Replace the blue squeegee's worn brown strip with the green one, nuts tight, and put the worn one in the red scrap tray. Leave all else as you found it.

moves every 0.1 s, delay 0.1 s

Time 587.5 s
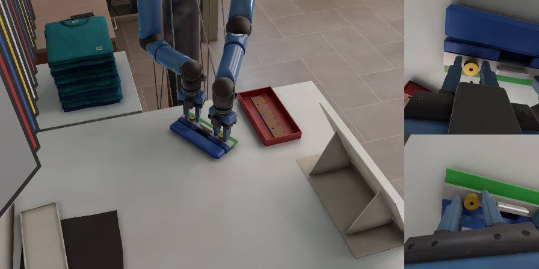C544 R489785564500600500598500481034e446738631 L517785540500600500418500557034e533716617

R500500500500449500500 L500500500500449500500
R500500500500450500500 L500499500500449500500
R500500500500449500500 L500499501500449500500
R500499500500449500500 L500500501500450500500
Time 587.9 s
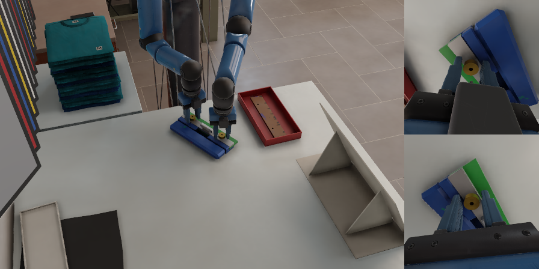C544 R489785564500600500583500556034e447738631 L517785539500600500402500482034e533716617

R500499500500449500500 L500500500500450500500
R500500500500450500500 L500500500500449500500
R500500500500450500500 L500500500500449500500
R500500500500449500500 L500500500500449500500
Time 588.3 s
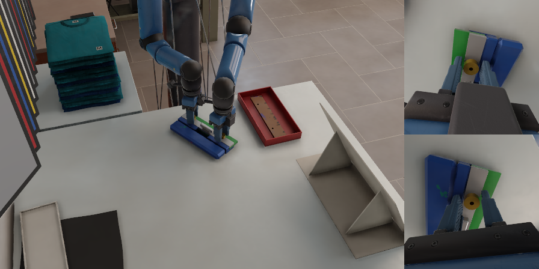C544 R489785564500600500519500598034e447738631 L517785540500600500443500418034e533716617

R500500500499449500500 L500499500500449500500
R500499501499449500500 L500499500500449500500
R500499501500449500500 L500500500499450500500
R500500500500449500500 L500500500499450500500
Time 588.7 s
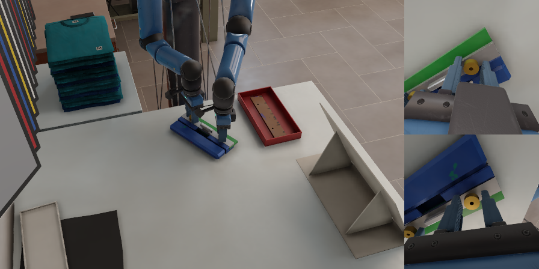C544 R489785564500600500444500583034e447738631 L517785539500600500518500402034e533715617

R500500500500450500500 L500500501500449500500
R500500500500450500500 L500499500500449500500
R500500500500452500500 L500500500500453500500
R500499500500471500500 L500500500500471500500
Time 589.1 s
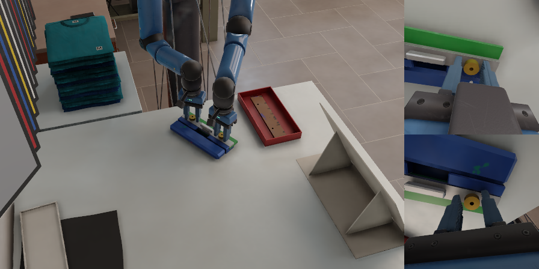C544 R489785564500600500402500519034e447738631 L517785540500600500582500442034e533716617

R500499500500491500500 L500500500500490500500
L500499500
hold
R500500500500500500479 L500500501500501500480
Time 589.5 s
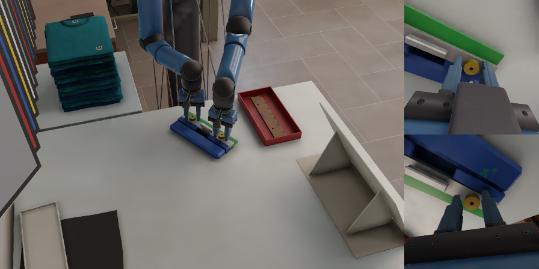C544 R489785564500600500400500503034e447738631 L517785539500600500590500457034e533716617

hold
hold
hold
hold
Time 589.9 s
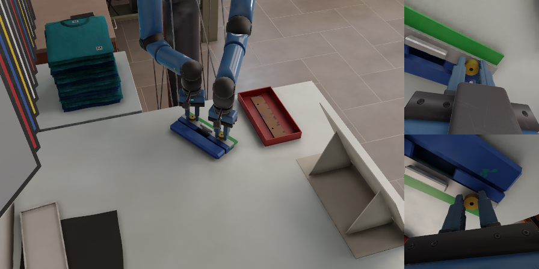C544 R489785564500600500400500503025e447738631 L517785540500600500590500456023e533716617

hold
R500500501500504500500 L499500500500503500500
R500500501500522500500 L499500500500521500500
R500500501500541500500 L499500500500541500500
R500500500500549500500 L500500500500550500500
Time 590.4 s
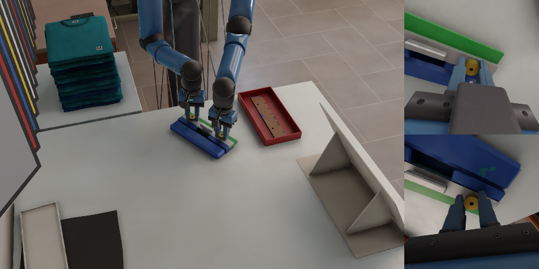C544 R489785564500600500402500517024e447738631 L517785540500600500583500444023e533716617

R500500500500551500500 L500500500500551500500
R500500500500551500500 L500500500500551500500
R500500500500551500500 L499500500500551500500
R500500500500551500500 L499500500500551500500
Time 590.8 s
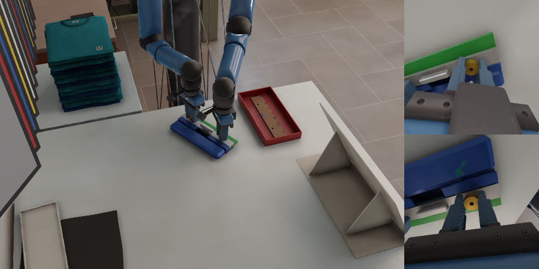C544 R489785564500600500441500581024e447738631 L517785540500600500521500402023e533716617

R500500500500551500500 L499500500500551500500
R500500500500551500500 L500500500500551500500
R500500500500550500500 L500500500500551500500
R500500500500551500500 L500500500500551500500
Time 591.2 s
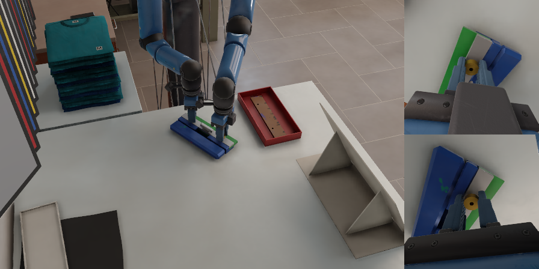C544 R489785565500600500516500599024e446738631 L517785540500600500445500416023e533716617

R500500500500551500500 L500500501500551500500
R500500499500551500500 L500500501500551500500
R500500499500551500500 L500499501500551500500
R500500499500551500500 L500500501500551500500
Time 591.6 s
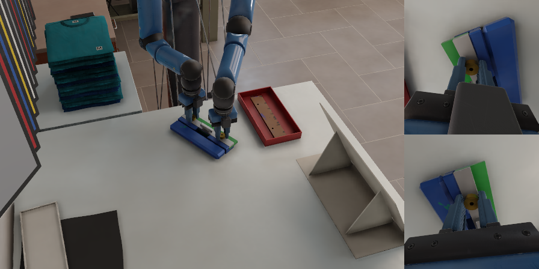C544 R489785565500600500581500559024e446738632 L517785539500600500402500480023e533716617

R500500499500551500500 L500500500500550500500
R500500499501551500500 L500499500500551500500
R500500499501551500500 L500499500500551500500
R500500500500551500500 L500499500500551500500
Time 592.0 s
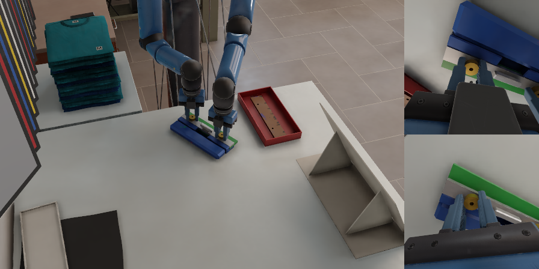C544 R489785565500600500599500484024e447738631 L517785540500600500416500555023e533716617

R500500500500551500500 L500499500500551500500
R500500500500550500500 L500499500500551500500
R500500500500551500500 L500499500500551500500
R500500500500551500500 L500499500500550500500
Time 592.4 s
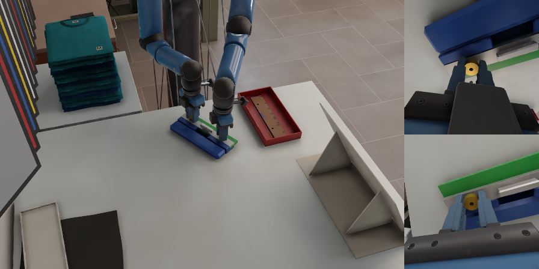C544 R489785564500600500559500419024e447738631 L517785540500600500480500598023e533716617

R499500500500551500500 L500499500500551500500
R499500501500551500500 L500499500500551500500
R500500501500551500500 L500499500500551500500
R500500501500551500500 L500499500500551500500
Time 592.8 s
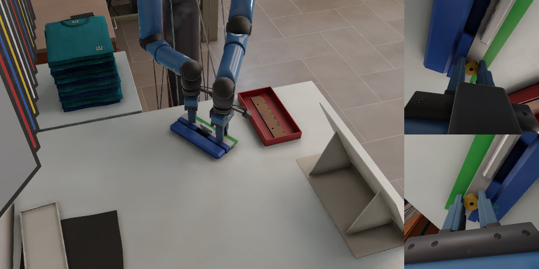C544 R489785564500600500484500401024e447738631 L517785540500600500555500584023e533716617

R500500501501547500500 L500499500500547500500
R500500501501529500500 L500499500500529500500
hold
hold
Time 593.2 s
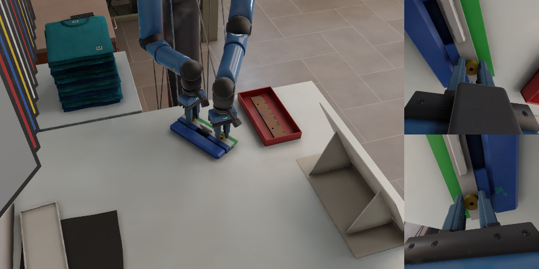C544 R489785564500600500428500431024e447738631 L517785540500600500594500534023e533716617

L500499500500500500500
R500500501500500500510 L500499500500500500511
hold
hold
hold
